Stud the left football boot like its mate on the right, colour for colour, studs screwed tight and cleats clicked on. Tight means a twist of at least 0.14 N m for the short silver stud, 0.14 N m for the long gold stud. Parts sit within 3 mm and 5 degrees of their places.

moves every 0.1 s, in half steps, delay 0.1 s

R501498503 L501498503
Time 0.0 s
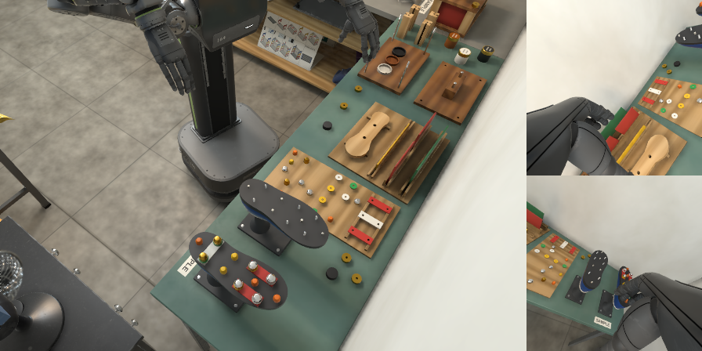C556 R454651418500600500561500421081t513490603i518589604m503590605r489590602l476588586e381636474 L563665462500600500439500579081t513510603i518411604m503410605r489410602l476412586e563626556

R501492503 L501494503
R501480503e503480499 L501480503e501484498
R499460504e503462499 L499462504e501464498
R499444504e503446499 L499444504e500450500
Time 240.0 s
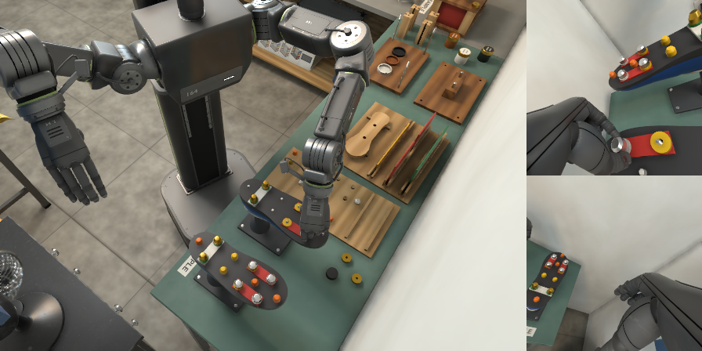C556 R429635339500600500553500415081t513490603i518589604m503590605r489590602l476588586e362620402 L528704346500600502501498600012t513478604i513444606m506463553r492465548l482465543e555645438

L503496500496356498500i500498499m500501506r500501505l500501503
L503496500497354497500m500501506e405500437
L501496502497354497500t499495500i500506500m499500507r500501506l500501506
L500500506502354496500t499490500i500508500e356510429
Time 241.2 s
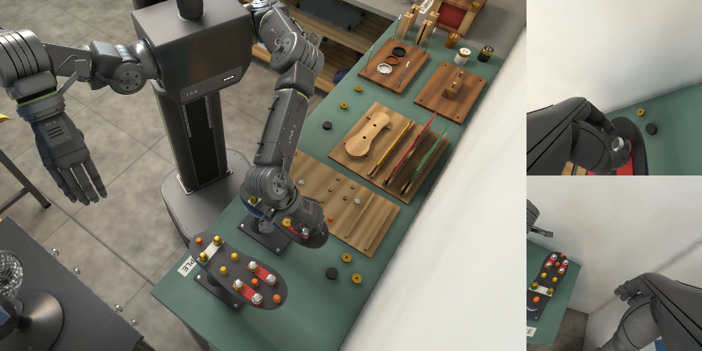C556 R429635339500600500553500415081t513490603i518589604m503590605r489590602l476588586e362620402 L528704346500600500401500511006t512474604i513448604m505464558r492466552l483467547e521641421

L503498503501590502500t502487496i502512496r500500498e602486541
L503498503500624503500m500500498r500500498l500499498
L501496504498640501500t501487496m500500498r500500498e636506565
L500496503497644503500t500486496r500499498l500499498
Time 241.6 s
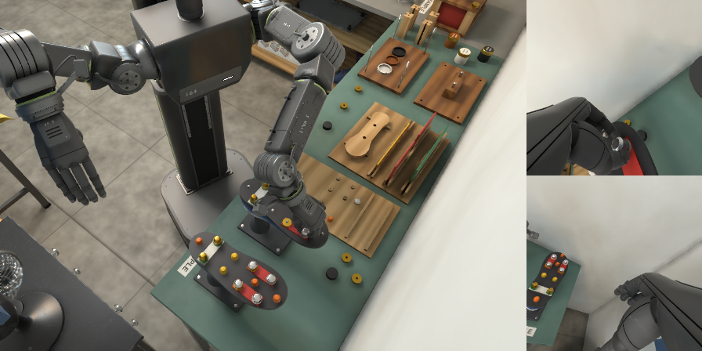C556 R429635339500600500553500415081t513490603i518589604m503590605r489590602l476588586e362620402 L529704346500600501418499557005t513474604i514449604m505464555r492467549l482467545e533639426

L500496503498646501500
L500496503498644501500m500499499l500499499
L500496503497642503500
L503496503497640503500m500499499r499499499
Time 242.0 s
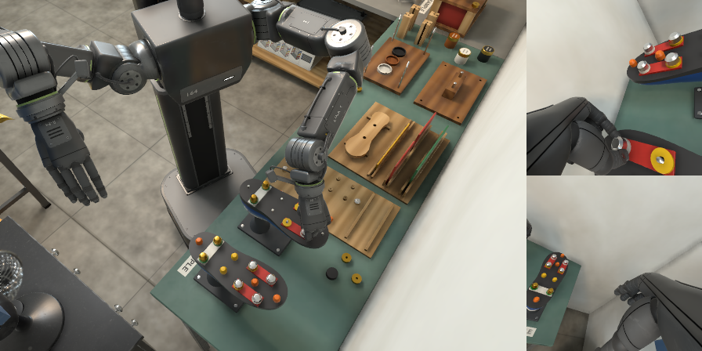C556 R429635339500600500553500415081t513490603i518589604m503590605r489590602l476588586e362620402 L528704346500600502486498599005t512473604i514448605m505463553r492466548l482465543e552643436

L503496503495638504500
L503496500495640504500
L501498502498640504500e432566437
L500498503497608505500
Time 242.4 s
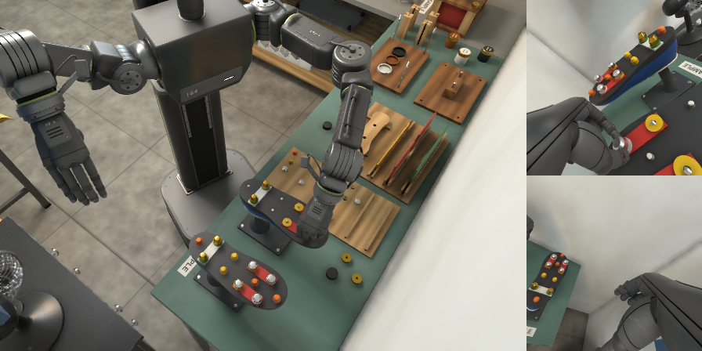C556 R429635339500600500553500415081t513490603i518589604m503590605r489590602l476588586e362620402 L529704346502600502560497580005t514473604i514448605m505462553r491465547l482465543e556658437

Lt499490497i501511497r500499500
L498498504497490503500t499496499i500505499e511496506
L501498504500426500500t499500500i500499500r500501500
L501498504500384500500t500501500r500501500e560438557
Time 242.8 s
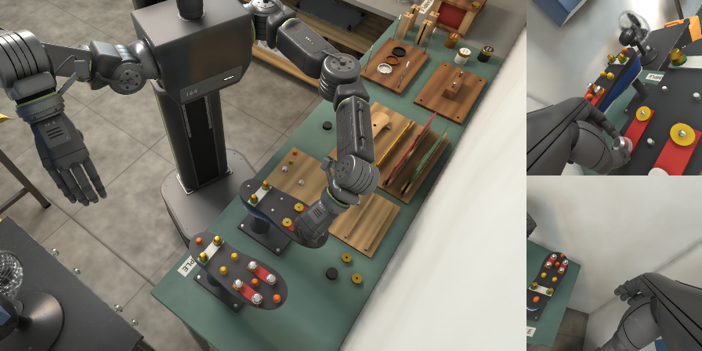C556 R429635339500600500553500415081t513490603i518589604m503590605r489590602l476588586e362620402 L529704345501600500580499561006t514474604i514448605m505462553r491464547l482465543e549662431

L500498506498368501500t500501500i500498500
L495498507497364503500t500502500i500498500
L495498507497364503500t500502500
L498498504496362501500i501500500e449428481
